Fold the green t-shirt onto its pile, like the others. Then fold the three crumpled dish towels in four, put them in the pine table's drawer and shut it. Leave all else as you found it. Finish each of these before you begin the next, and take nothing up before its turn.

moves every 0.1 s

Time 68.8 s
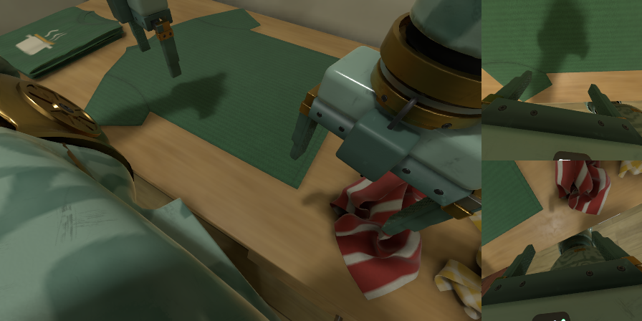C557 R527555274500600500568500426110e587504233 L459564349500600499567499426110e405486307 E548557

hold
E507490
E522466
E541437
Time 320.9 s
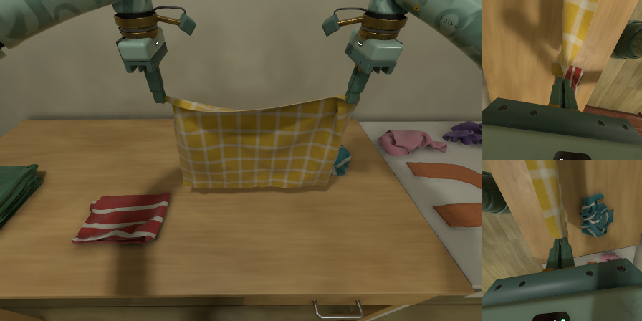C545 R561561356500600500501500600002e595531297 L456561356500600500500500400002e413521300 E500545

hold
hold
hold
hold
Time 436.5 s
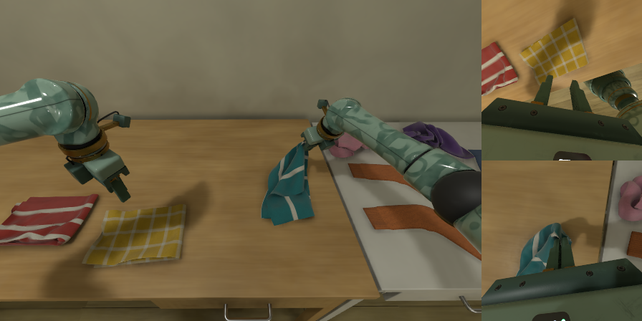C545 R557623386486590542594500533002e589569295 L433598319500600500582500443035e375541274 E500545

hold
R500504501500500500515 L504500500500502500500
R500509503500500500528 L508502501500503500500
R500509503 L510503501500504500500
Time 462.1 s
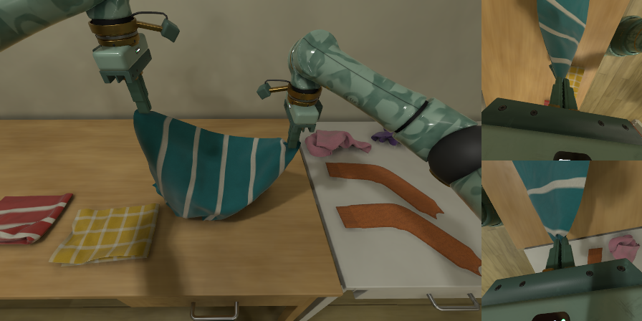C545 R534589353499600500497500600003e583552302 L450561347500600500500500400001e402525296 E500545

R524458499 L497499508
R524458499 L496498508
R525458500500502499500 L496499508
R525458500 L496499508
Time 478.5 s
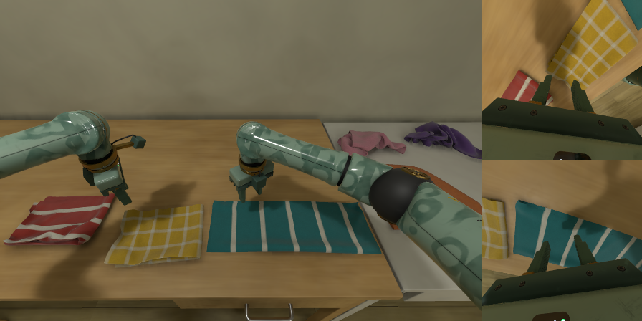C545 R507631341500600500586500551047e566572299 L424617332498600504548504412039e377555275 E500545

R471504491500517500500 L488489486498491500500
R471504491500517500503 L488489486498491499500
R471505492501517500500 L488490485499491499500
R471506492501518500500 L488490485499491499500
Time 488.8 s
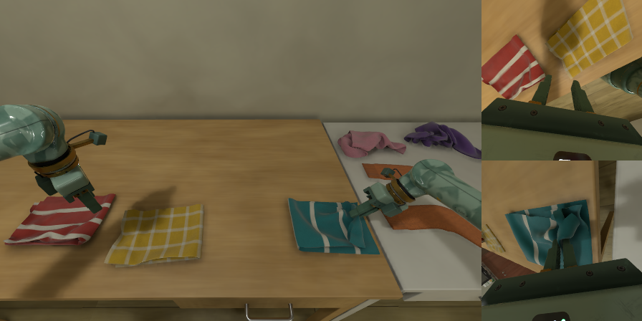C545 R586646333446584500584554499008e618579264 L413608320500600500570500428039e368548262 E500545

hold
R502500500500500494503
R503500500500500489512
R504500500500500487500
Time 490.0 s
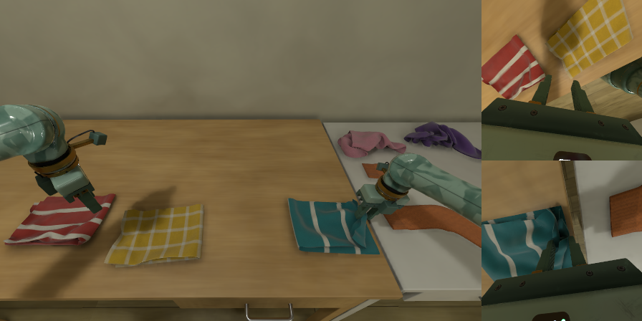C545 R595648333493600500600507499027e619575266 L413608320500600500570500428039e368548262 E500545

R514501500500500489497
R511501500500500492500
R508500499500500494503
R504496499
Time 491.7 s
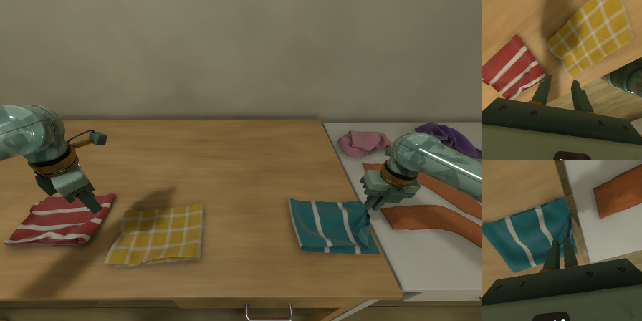C545 R590631330498600500599502486009e623567266 L413608320500600500570500428039e368548262 E500545

R462505484501517507491
R467507485501515506500
R473509487501512505500
R484513490501507504500
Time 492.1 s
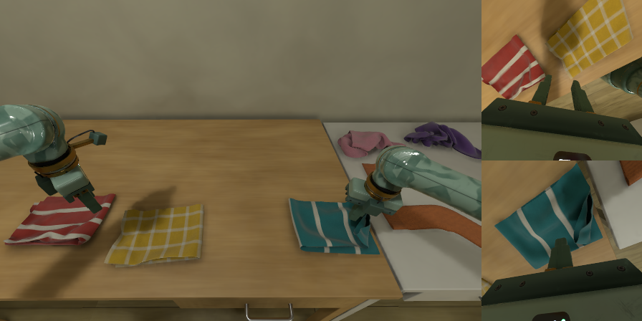C545 R577635324491600503594509466000e623569264 L413608320500600500570500428039e368548262 E500545

R492516492501503502500
R498523494
R500528495
R501523495
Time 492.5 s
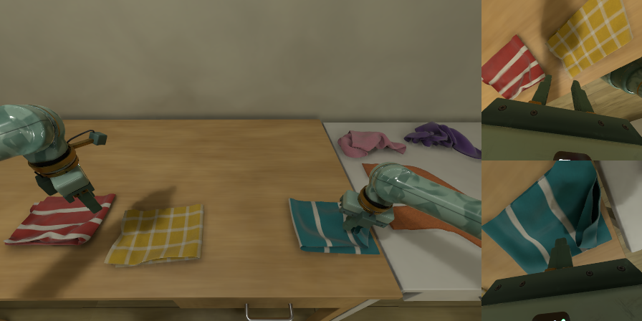C545 R576645322490599503593510465000e622573262 L413608320500600500570500428039e368548262 E500545

R503513495
R509505494500500498500
R515501494499500496500
R520499494498500496500
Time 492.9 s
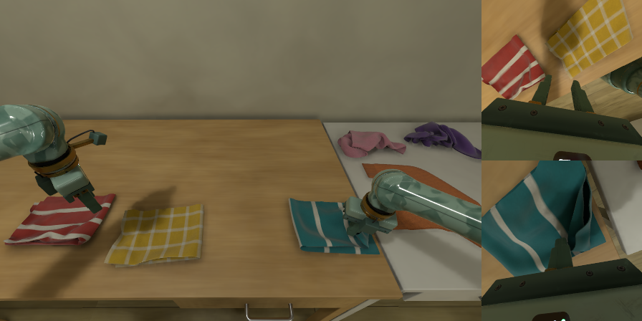C545 R580647320494600503593507465000e623574260 L413608320500600500570500428039e368548262 E500545

R524498494498500495500
R525499493498500495500
R524499493498500495500
R524500492498500494500
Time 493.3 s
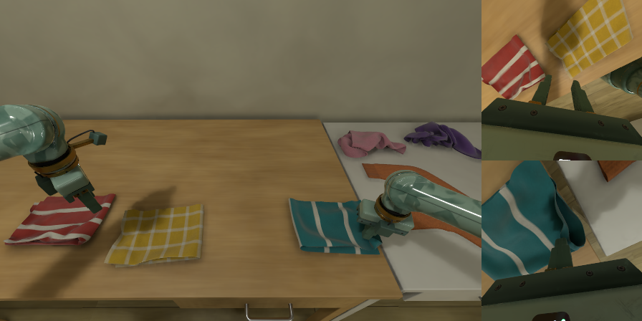C545 R591647317501600500594499465000e625571258 L413608320500600500570500428039e368548262 E500545

R524500492498500494500
R524500491498500495500
R523500491498500495500
R518500492499500496500
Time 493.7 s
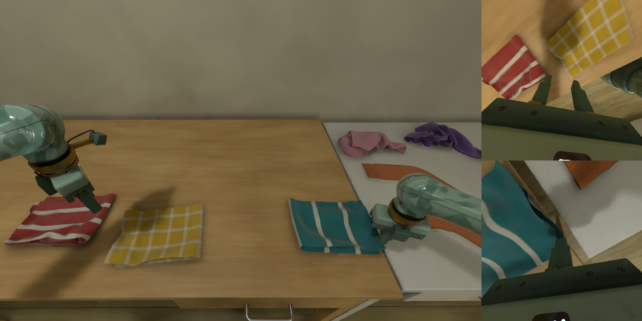C545 R601647313508600497593491465000e628568255 L413608320500600500570500428039e368548262 E500545

R512499494499500498500
R507494496
R504487497500500501500
R502479498501500503500
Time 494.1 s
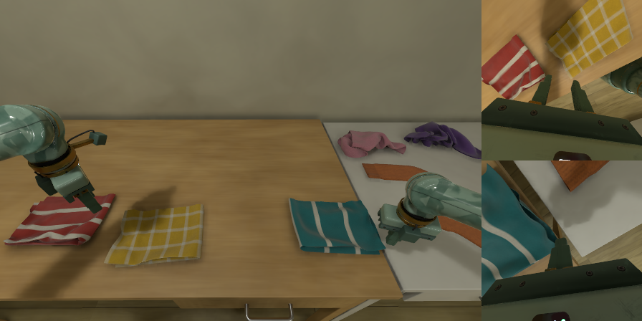C545 R603643311508600497593491465000e629566253 L413608320500600500570500428039e368548262 E500545

R501472498502500504500
R500466499502500505500
R499465499502500506500
R499477500501500505500
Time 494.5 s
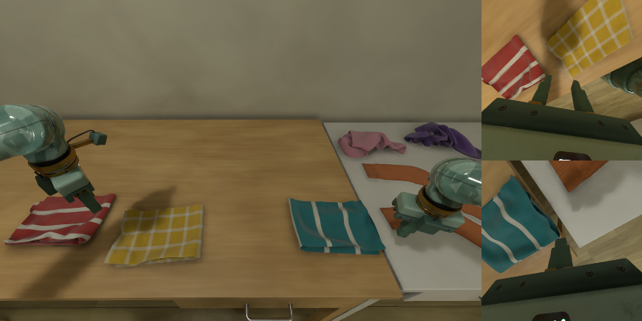C545 R603630311501600500594499465000e633558248 L413608320500600500570500428039e368548262 E500545

hold
hold
hold
hold
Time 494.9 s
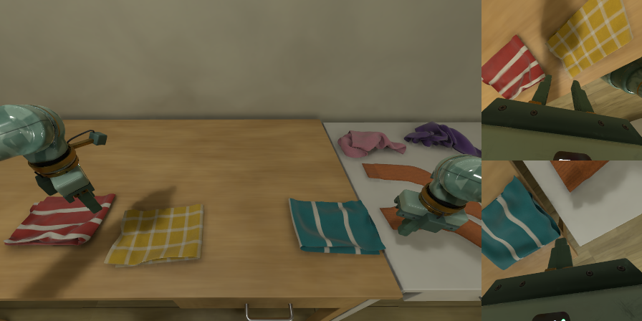C545 R603629311500600500594500465000e633557248 L413608320500600500570500428039e368548262 E500545

B496503500
B490506500
B483510500
B476514500
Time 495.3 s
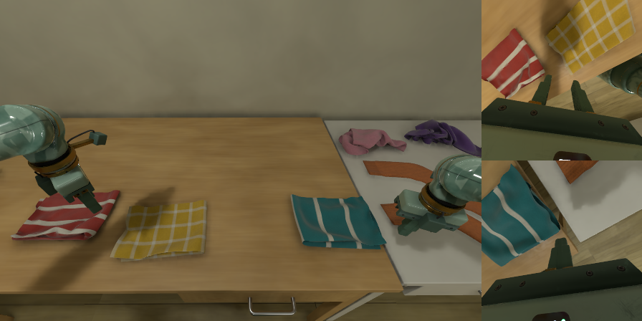C545 R603630311500600500594500465000e634557249 L413608320500600500570500428039e369548263 E500545

B469518500
B463521501
B459524501
B455526500
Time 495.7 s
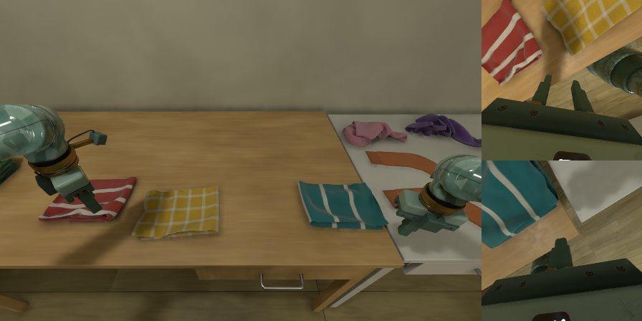C545 R603629311500600500594500465000e635557250 L413608320500600500570500428039e370548265 E500545

B452528500
B450529500
B449530500
B450529500
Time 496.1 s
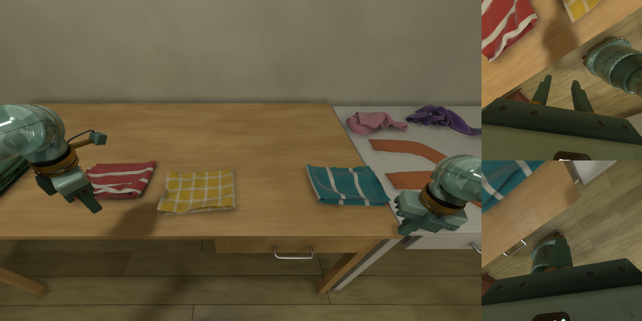C545 R603629311500600500594500465000e635557250 L413608320500600500570500428039e370548265 E500545

B451528500
B454526501
B458524501
B463522500
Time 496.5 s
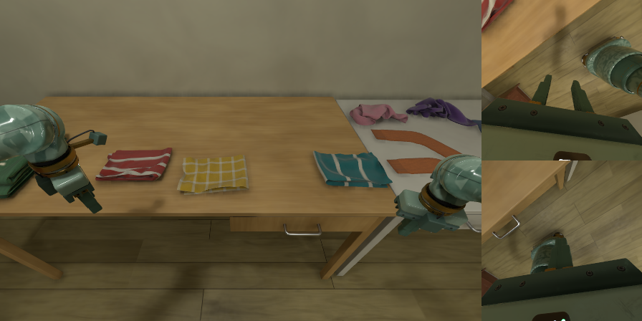C545 R603629311500600500594500465000e635557250 L413608320500600500570500428039e370548265 E500545

B468519500
B475515500
B482510500
B489506500
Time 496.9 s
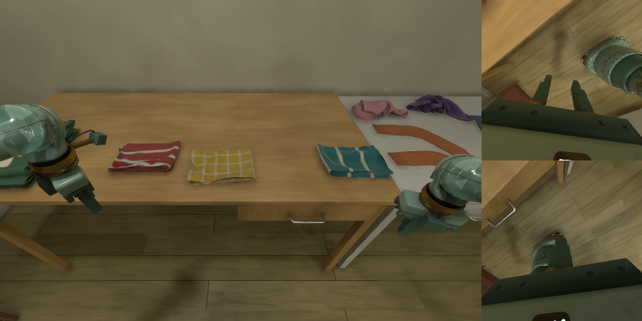C545 R603629311500600500594500465000e634557249 L413608320500600500570500428039e369548263 E500545

hold
hold
hold
hold
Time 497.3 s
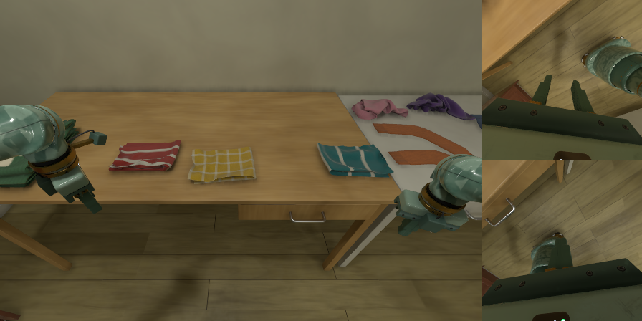C545 R603629311500600500594500465000e633557247 L413608320500600500570500428039e368548262 E500545

hold
E496503
E478516
E454534
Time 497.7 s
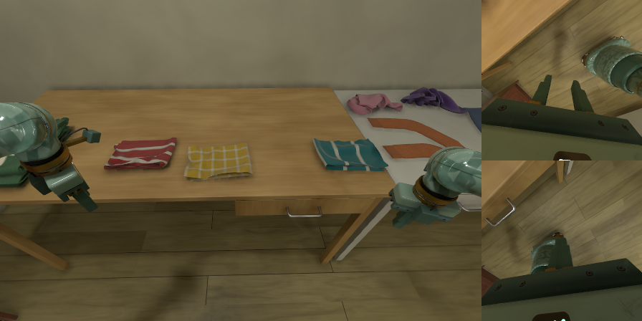C547 R600629316500600500595500469000e633556254 L409607316500600500573500432039e367548257 E498547

E439545
E446540
hold
hold
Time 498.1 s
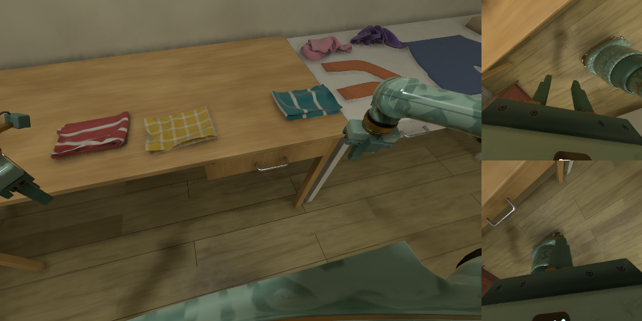C556 R580626336500600500599500489000e625553282 L393604299500600500585500447039e364545232 E486555

hold
hold
hold
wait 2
R494502499500493498510
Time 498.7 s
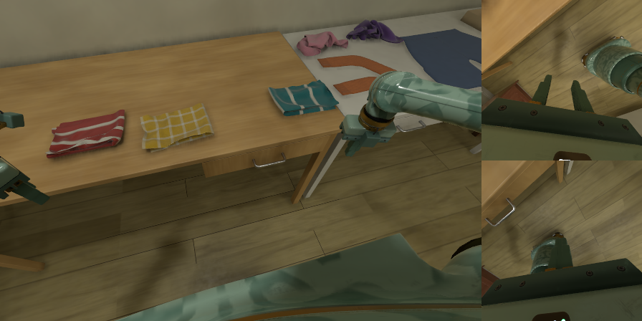C556 R578625338500600500600500491000e624553284 L392604297500600500586500449039e364544230 E485556

R489504498500485497508
R486505498500482496500
R486506498500482496503
R486507498501482496500
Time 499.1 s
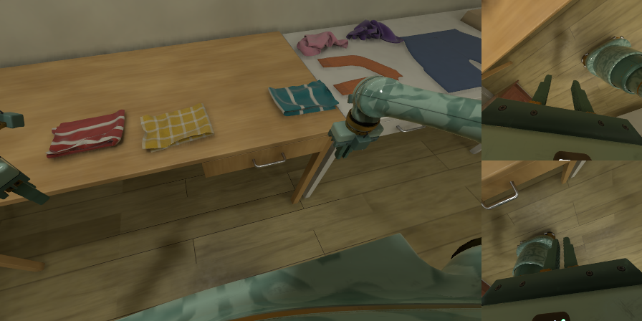C556 R572628337506600501598494518009e621557288 L392604297500600500586500449039e364544230 E485556

R486507499501482496500
R486507500502482495500
R486507501502483495505
R486508500502483495500
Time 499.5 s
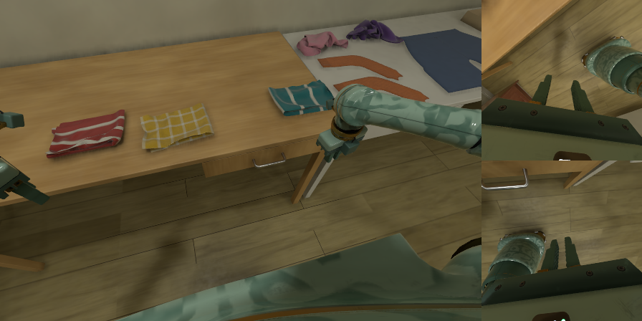C556 R566631337512599505590487543014e617562291 L392604297500600500586500449039e364544230 E485556

R486509501502482496500
R486509502503482496500
R487509502504483496505
R486509502504483496500
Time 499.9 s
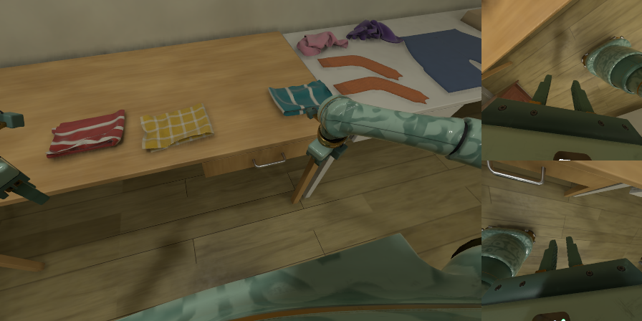C556 R561635338516598514574479563019e613566293 L392604297500600500586500449039e364544230 E485556

R486509502504483496500
R486509503504483496500
R486510503505482496504
R486511504506482496500
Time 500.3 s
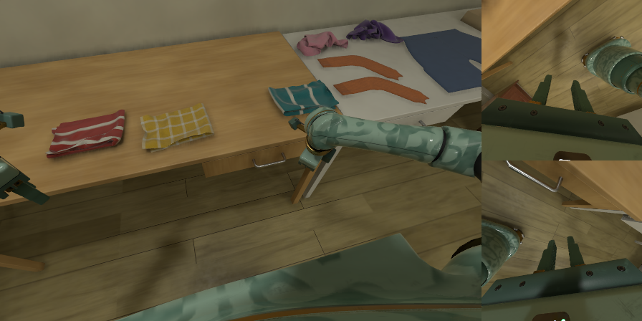C556 R554640340517596524554471579023e609571294 L392604297500600500586500449039e364544230 E485556

R485511504506483497500
R485511505506483497500
R486512506506483497504
R486513506507483498500
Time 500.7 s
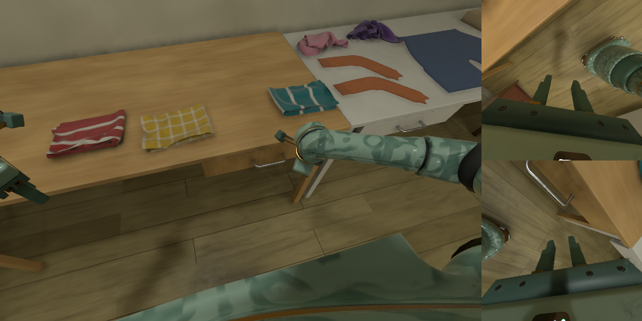C556 R548645342513592536531462587027e605575295 L392604297500600500586500449039e364544230 E485556

R485513507507483498500
R485513507508483498500
R484514507508484499504
R485514508508484500500
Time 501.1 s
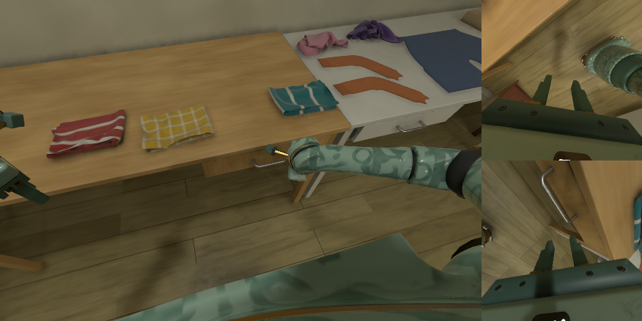C556 R542650345507588547511453587031e603579294 L392604297500600500586500449039e364544230 E485556

R484514509508483500500
R485515509509483500500
R485516509509484501503
R484516509509484502500
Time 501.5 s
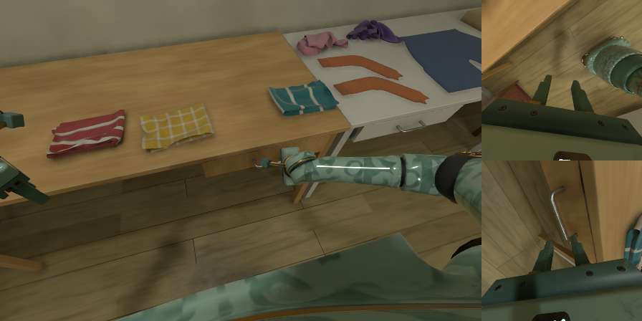C556 R535658350492581559489441580034e600582293 L392604297500600500586500449039e364544230 E485556

R485514508508485502500
R492509504505491501500
R497503502502497501500
R500500500
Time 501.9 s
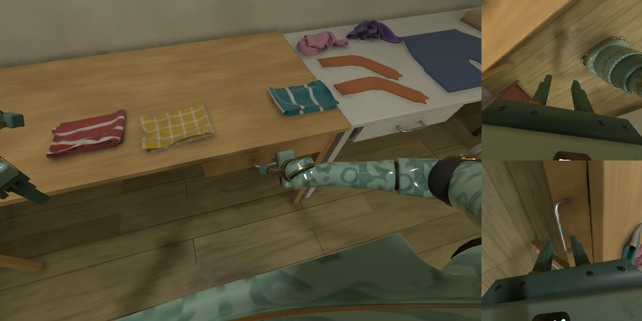C556 R531661352484577562481436574034e599584293 L392604297500600500586500449039e364544230 E485556

hold
hold
hold
R498504505500500500497
R496509509500500500495
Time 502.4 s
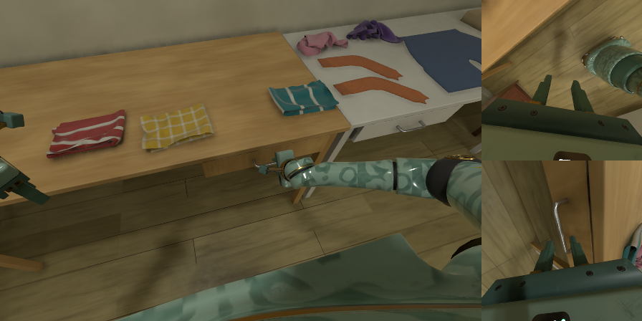C556 R531662353484577562481436574029e598584293 L392604297500600500586500449039e364544230 E485556

R495511510
R496510509
R497509508
R498509508
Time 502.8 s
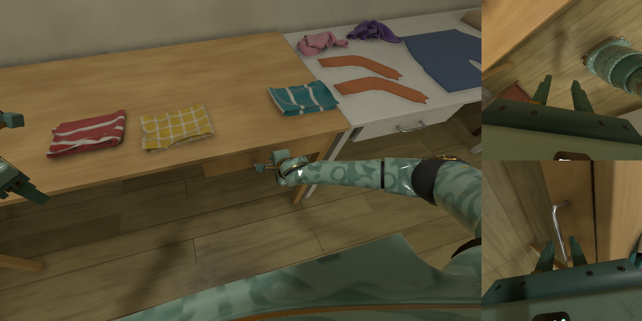C556 R529666357484577562481436574029e593586295 L392604297500600500586500449039e364544230 E485556

R499509507
R498507506500500500492
R499505504
R499503503500500500488
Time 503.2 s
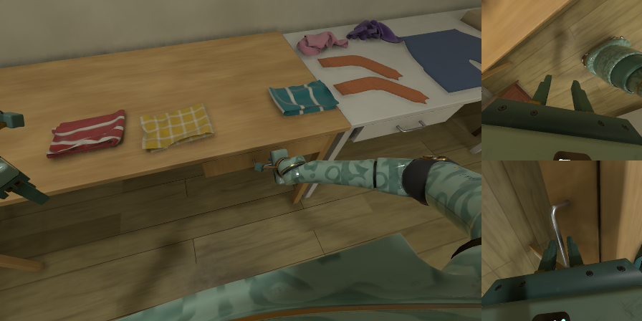C556 R529670359484577562481436574012e590588295 L392604297500600500586500449039e364544230 E485556

R499502502
R499502503
hold
R499502503500500501494
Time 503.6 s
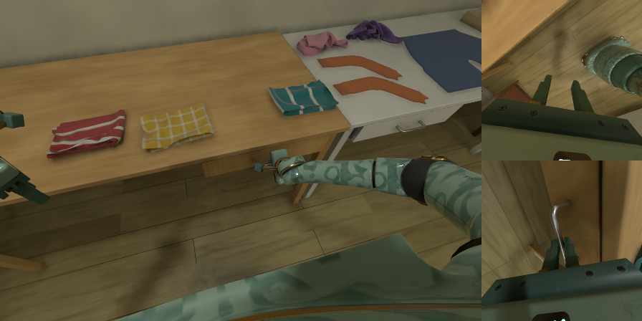C556 R529670360484577562480436574012e590588296 L392604297500600500586500449039e364544230 E485556

hold
R499503503
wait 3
R500501501
R500500498
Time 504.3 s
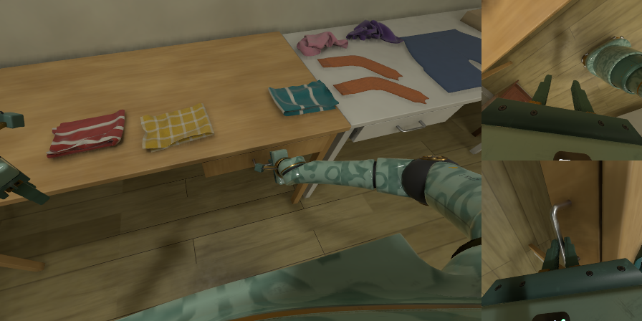C556 R529670360484577562480436574012e590588295 L392604297500600500586500449039e364544230 E485556

R501500493e504498499
R502499488
R504499483
R505499480
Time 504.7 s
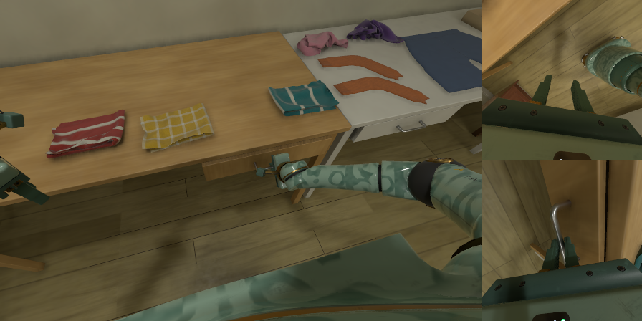C556 R530670356484576562480436574012e592588294 L392604297500600500586500449039e364544229 E485556

R505499477
R506499475
R506499473
R507499471
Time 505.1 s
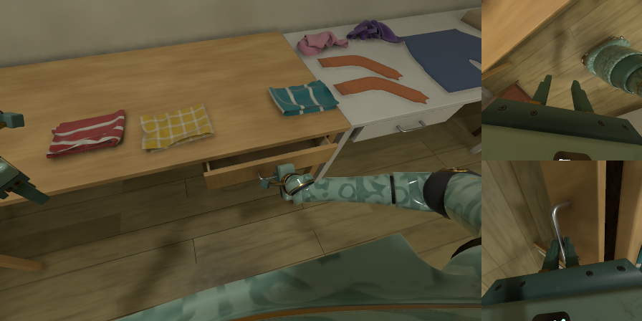C556 R533670344484576563480435574012e598588289 L392604297500600500586500449039e364544229 E485556

R507499468
R508499466
R508499465e513498488
R508499465
